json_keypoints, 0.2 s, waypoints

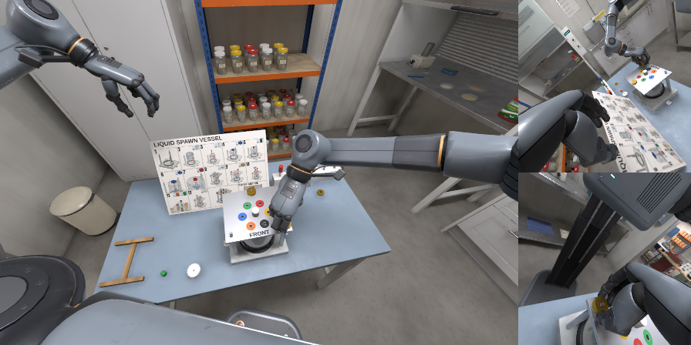R 377 -15 196, -6 2 -100, -91 42 6, 17, tips 13 29 123, 25 65 125, 6 60 123, -14 43 56. L 523 421 411, 0 0 -100, -33 94 0, 40, tips 16 -18 123, 26 -75 125, 6 -75 125, -13 -40 67. Base. Head 10 48. Camera 128 15 671, 66 12 -74, 18 -98 0
{"right": {"points": [383.4, -18.2, 315.7, 393.3, -23.1, 194.8, 359.7, -7.7, 197.1], "thumb": [12.9, 28.6, 122.6], "index": [25.1, 64.6, 125.0], "middle": [5.6, 59.7, 123.1], "ring": [-13.6, 43.1, 56.1]}, "left": {"points": [523.4, 421.2, 531.1, 513.1, 449.0, 411.0, 533.0, 392.5, 411.2], "thumb": [16.5, -18.4, 123.4], "index": [26.1, -74.7, 124.7], "middle": [5.6, -74.8, 124.9], "ring": [-13.1, -40.4, 66.5]}, "base": [0.0, 0.0, 0.000], "head": [0.179, 0.839]}

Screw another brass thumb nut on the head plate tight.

{"right": {"points": [382.4, -19.2, 315.6, 385.6, -21.1, 195.1, 365.4, -11.5, 196.5], "thumb": [28.9, 70.6, 100.6], "index": [23.1, 38.0, 113.9], "middle": [5.6, 45.6, 115.3], "ring": [-13.3, 41.7, 56.7]}, "left": {"points": [523.1, 420.4, 531.4, 512.8, 448.6, 411.4, 532.9, 391.7, 411.5], "thumb": [16.6, -17.6, 123.2], "index": [25.9, -74.9, 124.7], "ring": [-13.3, -40.4, 66.6]}, "base": [-0.3, 0.0, -0.001], "head": [0.170, 0.840]}
